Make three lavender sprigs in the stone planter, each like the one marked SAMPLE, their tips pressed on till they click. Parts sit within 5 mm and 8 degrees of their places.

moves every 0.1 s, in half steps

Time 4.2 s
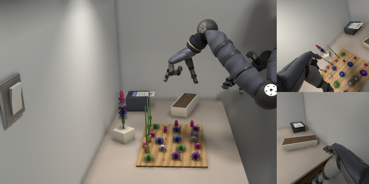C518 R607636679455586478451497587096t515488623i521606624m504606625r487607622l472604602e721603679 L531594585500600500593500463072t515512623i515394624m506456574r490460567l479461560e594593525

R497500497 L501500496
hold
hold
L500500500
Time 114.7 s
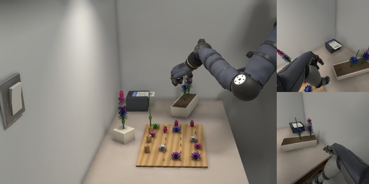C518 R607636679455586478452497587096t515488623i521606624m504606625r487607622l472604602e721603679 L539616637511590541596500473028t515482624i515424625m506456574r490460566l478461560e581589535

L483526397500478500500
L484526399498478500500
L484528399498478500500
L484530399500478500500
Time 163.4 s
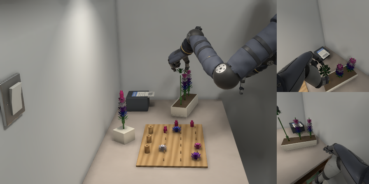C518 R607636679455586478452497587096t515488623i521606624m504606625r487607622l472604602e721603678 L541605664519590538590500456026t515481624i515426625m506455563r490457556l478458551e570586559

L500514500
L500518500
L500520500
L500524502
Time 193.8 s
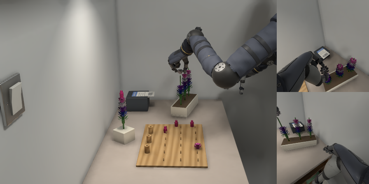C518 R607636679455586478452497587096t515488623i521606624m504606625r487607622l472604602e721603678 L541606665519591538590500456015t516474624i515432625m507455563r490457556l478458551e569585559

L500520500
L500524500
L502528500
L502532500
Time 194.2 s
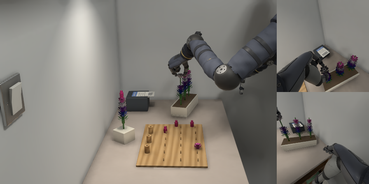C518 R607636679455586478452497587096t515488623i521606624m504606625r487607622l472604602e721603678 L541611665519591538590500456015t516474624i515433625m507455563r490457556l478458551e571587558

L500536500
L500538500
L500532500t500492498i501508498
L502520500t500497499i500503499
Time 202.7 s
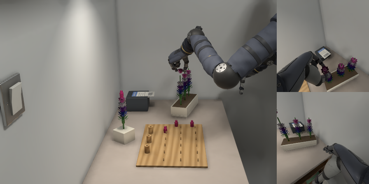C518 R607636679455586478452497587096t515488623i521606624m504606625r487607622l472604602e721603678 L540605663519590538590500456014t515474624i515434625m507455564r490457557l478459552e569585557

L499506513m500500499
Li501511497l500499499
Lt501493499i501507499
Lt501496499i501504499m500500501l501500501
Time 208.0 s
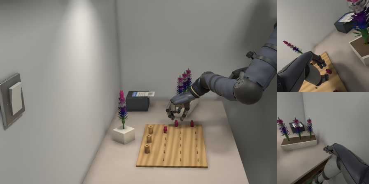C518 R607636678455586478452497587096t515488623i521606624m504606625r487607622l472604602e721603678 L532649625484599503597516482023t515474625i524436625m506436625r490460566l479461559e584594540

L498506502t500497500i500499500m500499500r500500501
L499514506
L501522506i500499500
L501524504
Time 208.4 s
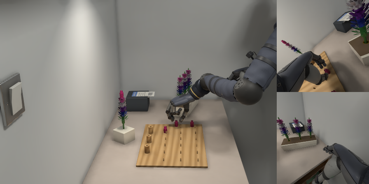C518 R607636678455586478452497587096t515488623i521606624m504606625r487607622l472604602e721603678 L532652626484599503597516482021t515471624i524435625m506435625r490460566l479461559e584595542

L500520500
L500514500
L500508500
hold
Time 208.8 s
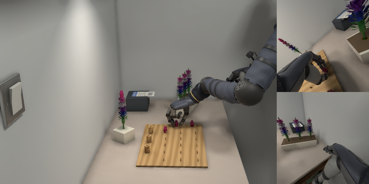C518 R607636678455586478452497587096t515488623i521606624m504606625r487607622l472604602e721603678 L532655626484599503597516482021t515471624i524436625m506435625r490460566l479461559e585596543

hold
Lt500495500i500503500m500504500
Li500504500m500505500
Lt500495500i500504500m500505500
Lt500495500i500504500m500505500
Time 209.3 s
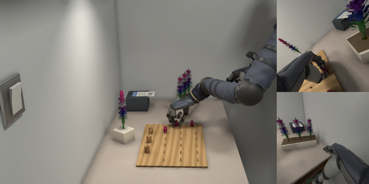C518 R607636678455586478452497587096t515488623i521606624m504606625r487607622l472604602e721603678 L532655626484599503597516482012t515466625i524439625m506440625r490460566l479461559e585596543

Lt500495500i500504500m500505500
Lt499500500i500504501m500500499
Lt500496499i499500500m500502499
Lt500491497i499502499m500504498r500500498l500500499
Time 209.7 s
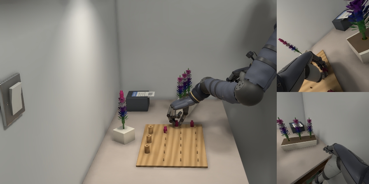C518 R607636678455586478452497587096t515488623i521606624m504606625r487607622l472604602e721603678 L532655626484599503597516482009t515466625i524442626m506441625r490460566l479461559e585596543

Lt501487496i499503498m500506498r500500497l500500497
Lt501491497m500505498r500500497l501500497
Lr500500497
Lr500500497l501499497
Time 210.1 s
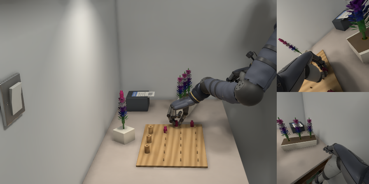C518 R607636678455586478452497587096t515488623i521606624m504606625r487607622l472604602e721603678 L532655626484599503597516482008t516464624i523441625m507441625r490460563l479461556e585596543

Lr500500497
hold
Lr500500497l500499498
L500496500t500490497
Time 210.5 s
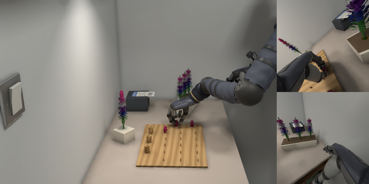C518 R607636678455586478452497587096t515488623i521606624m504606625r487607622l472604602e721603678 L532655626484599503597516482008t516464624i523441625m507441625r490460559l479460553e585596543

L500474500t501486495i499506498m499507497r500499498
L500448502r500499498l500499499
L506422509e479480497
L512404518r499499499e472478504
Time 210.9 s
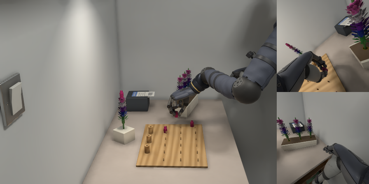C518 R607636678455586478452497587096t515488623i521606624m504606625r487607622l472604602e721603678 L533644626484599503597516482007t516463624i524441625m506442625r490459557l479459552e583594541

L521402532500508498500t501486495i499507497m500508496l500499499e472482514
L533410546500518498500t501484494i499508497m500509496r500499499e474484522
L542420558500522500500t501482493i498508497r500499499e475488534
L546428568498524500500t501484495i498507498r500499499
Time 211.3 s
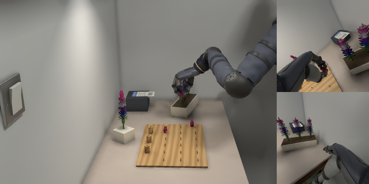C518 R607636678455586478452497587096t515488623i521606624m504606625r487607622l472604602e721603678 L541623638484599505594516470006t516463624i524442625m507442625r490458556l478458551e577590546

L547434572498522500500t500486495i499506498m499508497
L546438576500522500500t500487496m499507498
L541444583500522498500e475488573
L534450589500524498500m500507497
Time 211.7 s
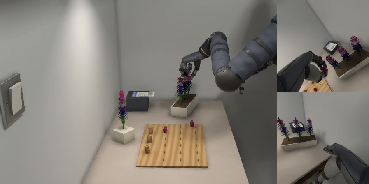C518 R607636678455586478452497587096t515488623i521606624m504606625r487607622l472604602e721603678 L550609655486599507587516454006t516463624i524442625m506442626r490457556l478458551e572589561

L523460595500528500500
L516470601502530500500
L507482605502532500500t500485495
L499490605502530500500t501483494i498507498m499508496e491472572
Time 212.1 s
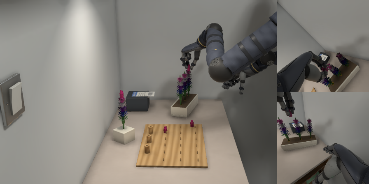C518 R607636678455586478452497587096t515488623i521606624m504606625r487607622l472604602e721603678 L553604678488599509575515435006t516463624i524442625m506442625r490457556l478458551e569585578

L495496599502526500500t501481493i498508497m499509496e494472567
L495500589502522500500
L497506560502516502500
L497510531502510502500
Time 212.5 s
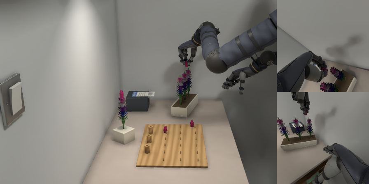C518 R607636679455586478452497587096t515488623i521606624m504606625r487607622l472604602e721603678 L553604694489599511565515425006t516463624i524442625m505442625r490457556l478458551e569580591

hold
L498502500t500487495i499505498m500507497
hold
Li499506498
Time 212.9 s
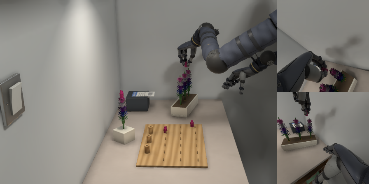C518 R607636678455586478452497587096t515488623i521606624m504606625r487607622l472604602e721603678 L552605695489599512564516424006t516463624i524442625m506442625r490457556l478458551e569580592

L502500502
L510502506
L517504511
L515504511
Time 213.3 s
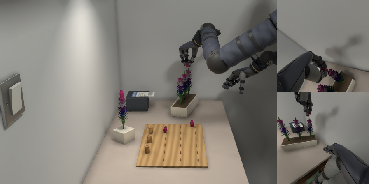C518 R607636678455586478452497587096t515488623i521606624m504606625r487607622l472604602e721603678 L555605697489599512564516425006t516463624i524442625m506442625r490457556l478458551e570580593

L508504507
L503506503
L502506500
L500506500
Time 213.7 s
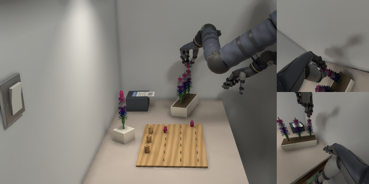C518 R607636679455586478452497587096t515488623i521606624m504606625r487607622l472604602e721603678 L556607697489599512564516425006t516463624i524442625m506442625r490457556l478458551e571581594

L496506501
L496506501
L498508500t500485495i498507498
L500512498t500483494i498508497m500508496
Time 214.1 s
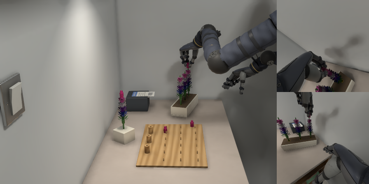C518 R607636678455586478452497587096t515488623i521606624m504606625r487607622l472604602e721603678 L555607698489599513564517425006t515463624i524442625m506442625r490457556l478458551e571581594

L502514498t500481493i498509497m500509496
hold
hold
Lt501482493
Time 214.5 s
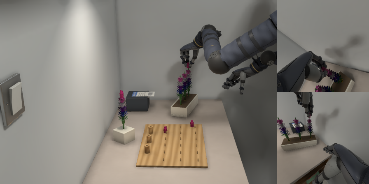C518 R607636678455586478452497587096t515488623i521606624m504606625r487607622l472604602e721603678 L555607698489599513563517425005t515463624i524442625m506442625r490457556l478458551e571581594

hold
L498510498
L498506498
L498498500
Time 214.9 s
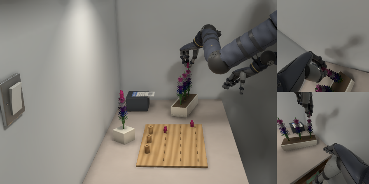C518 R607636678455586478452497587096t515488623i521606624m504606625r487607622l472604602e721603678 L555607697489599512564517425005t515462624i524442625m506442625r490457556l478458551e571581594

L498496500
L498492500
L495490495t500488496i499507497m500507497
L492492492
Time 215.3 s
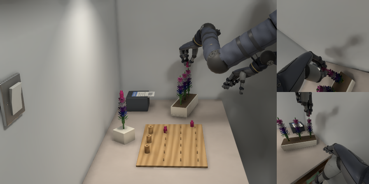C518 R607636679455586478452497587096t515488623i521606624m504606625r487607622l472604602e721603678 L554605697489599512564516425006t515463624i524443625m506442625r490457556l478458551e571581594

L490496490
L490498490i498506498
L492500493
hold
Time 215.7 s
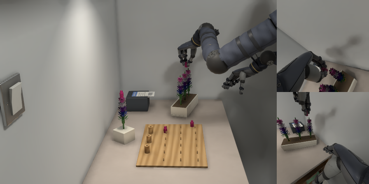C518 R607636678455586478452497587096t515488623i521606624m504606625r487607622l472604602e721603678 L553605695489599512564516425006t515463624i524442625m506442625r490457556l478458551e570580592

hold
hold
L508502507
L515502511
L514504509
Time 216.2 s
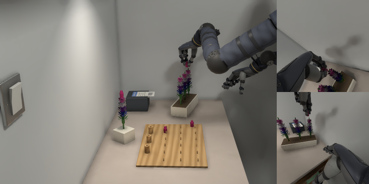C518 R607636678455586478452497587096t515488623i521606624m504606625r487607622l472604602e721603678 L554605697489599512564516425006t515463624i524442625m506442625r490457556l478458551e571581593

L508504507
L503506503
L500506500500502500500
L500506500
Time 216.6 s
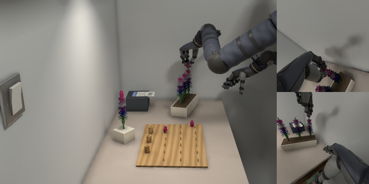C518 R607636679455586478452497587096t515488623i521606624m504606625r487607622l472604602e721603678 L555606698489599512563516424006t515463624i524442625m506442625r490457556l478458551e571581594

L498506500
L498506500
L500508500t501486495i499507497m500508496
L500512500t501484494i498508497m500509496e498498498
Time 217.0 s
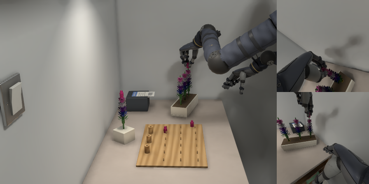C518 R607636678455586478452497587096t515488623i521606624m504606625r487607622l472604602e721603678 L555607698489599513563516424006t515463624i524442625m506442625r490457556l478458551e571581594

L500514500t501482493i498509496m500510495
Li498509497m499510496
hold
hold
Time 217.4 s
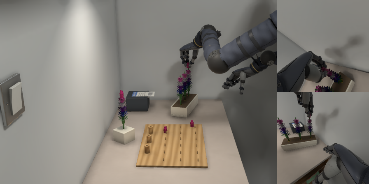C518 R607636678455586478452497587096t515488623i521606624m504606625r487607622l472604602e721603678 L555607698489599513563517424006t515463624i523442625m506442625r490457556l478458551e571581594

L497504497
L497498497
L498494498
L500490500t501486495i498508497m500509496
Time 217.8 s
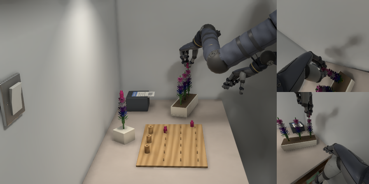C518 R607636679455586478452497587096t515488623i521606624m504606625r487607622l472604602e721603678 L555607697489599512563516424006t515463624i523442625m505442625r490457556l478458551e571581594

L497490497t500489497i499507498m500507497
L492494492
L488496490t500487496
L488496490i499506498
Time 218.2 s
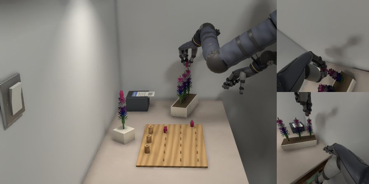C518 R607636678455586478452497587096t515488623i521606624m504606625r487607622l472604602e721603678 L554605696489599512563516424006t515464625i524443625m506442625r490457556l478458551e570580593

L492498493
hold
hold
L508502508
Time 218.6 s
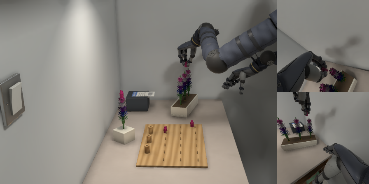C518 R607636679455586478452497587096t515488623i521606624m504606625r487607622l472604602e721603678 L553605695489599512563516424006t515464625i524443625m506442625r490457556l478458551e569580592

L513504513
L513506511
L508504507
L505504503
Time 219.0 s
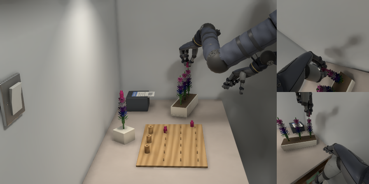C518 R607636679455586478452497587096t515488623i521606624m504606625r487607622l472604602e721603678 L555606698489599512563516424006t515464625i524443625m506442625r490457556l478458551e571580594

L502506500
L498508500
L496506501
L498508500
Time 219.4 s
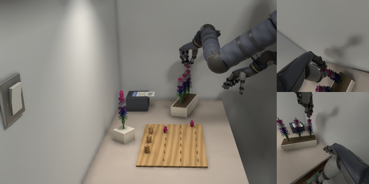C518 R607636678455586478452497587096t515488623i521606624m504606625r487607622l472604602e721603678 L555607698489599512563516424006t515464625i524443625m506442625r490457556l478458551e571581594

L500510500t502485495i498507497m500507497
L500512498t502483493i498508496m500508496
L500514498t502481493i498509496m500509496
hold
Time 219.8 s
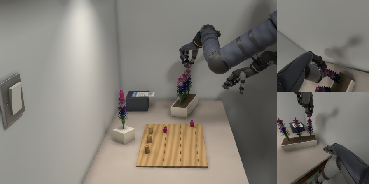C518 R607636678455586478452497587096t515488623i521606624m504606625r487607622l472604602e721603678 L555607698489599513563517424005t515463624i524443624m506442625r490457556l478458551e571581594

hold
L500512498498498498500
L500508498
L498502498
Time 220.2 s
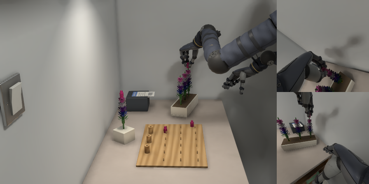C518 R607636678455586478452497587096t515488623i521606624m504606625r487607622l472604602e721603678 L555607698489599512563516424005t515463624i524443624m506442625r490457556l478458551e571581594

L498496500
L498494500
L498492498t501488496i498507498m500507497
L494492493
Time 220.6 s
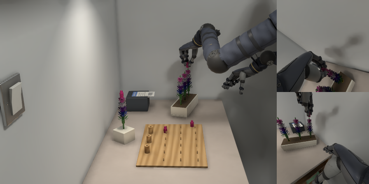C518 R607636679455586478452497587096t515488623i521606624m504606625r487607622l472604602e721603678 L555606698490599512564516424006t515463624i524443625m506442625r490457556l478458551e571581594

L490494490
L490496490
L490498492
hold
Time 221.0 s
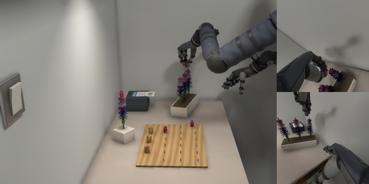C518 R607636678455586478452497587096t515488623i521606624m504606625r487607622l472604602e721603678 L553605696490599512564516424006t515463624i524443625m506442625r490457556l478458551e570580593

hold
hold
L503500503495500495500
L508500508492500492500
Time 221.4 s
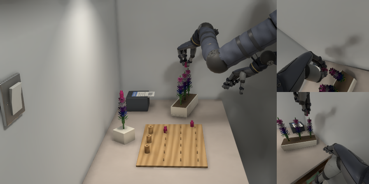C518 R607636678455586478452497587096t515488623i521606624m504606625r487607622l472604602e721603678 L553605696491599510564514424006t515463624i524443625m506442625r490457556l478458551e570580593

L510500510492500492500
L510500510492500492500
L508502507
L505504503
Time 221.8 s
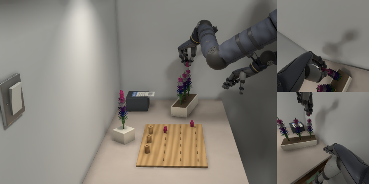C518 R607636679455586478452497587096t515488623i521606624m504606625r487607622l472604602e721603678 L555605698497600505564506424006t515463624i524443625m506442625r490457556l478458551e570578598

L502506500
L500506500
L498506500
L498508500
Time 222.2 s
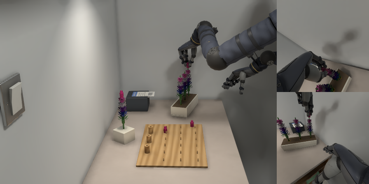C518 R607636678455586478452497587096t515488623i521606624m504606625r487607622l472604602e721603678 L555607698497600505564506424006t515463624i524443625m506442625r490457556l478458551e571578598

L498508500
L500506500
L502506500
L502506500
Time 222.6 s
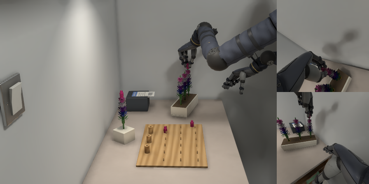C518 R607636678455586478452497587096t515488623i521606624m504606625r487607622l472604602e721603678 L555608698497600505564506424006t515463624i524443625m506442625r490457556l478458551e571579598

Lt501485495i498508497
Lt502484494i498509496m500508496
Lt502482493i498510496m500509496
hold
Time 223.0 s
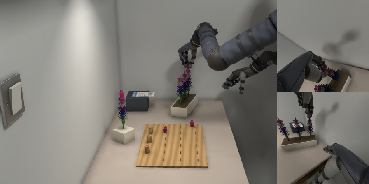C518 R607636678455586478452497587096t515488623i521606624m504606625r487607622l472604602e721603678 L555608698497600505564506424006t515463624i523443625m506442625r490457556l478458551e571579598

L500504498t502480492i498511495m500510495
L500508498t502478491e495496497
L500514500m499511495
L500518500
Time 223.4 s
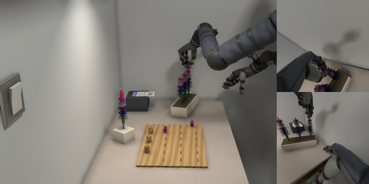C518 R607636678455586478452497587096t515488623i521606624m504606625r487607622l472604602e721603678 L555608698496600506564507424005t515463624i524443624m506443625r490457556l478458551e571579597

L500520500
L500522498
L500524498
hold
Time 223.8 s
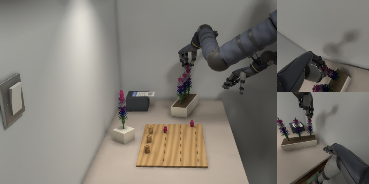C518 R607636678455586478452497587096t515488623i521606624m504606625r487607622l472604602e721603678 L555610698496600506564507424005t515463624i524443624m506443625r490457556l478458551e571579597

L500516498
hold
hold
L500506498
L502498498t502484494i498509497m500508497
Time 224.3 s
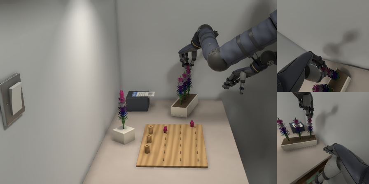C518 R607636678455586478452497587096t515488623i521606624m504606625r487607622l472604602e721603678 L555610698496600506564507424005t515463624i524443624m506443625r490457556l478458551e571579597

Lt500494498i499503499m500503499
L500500500t500501500i500499500m500499500
Lt500502500i500498500m500498500
Lt500503500i500497500m500497500
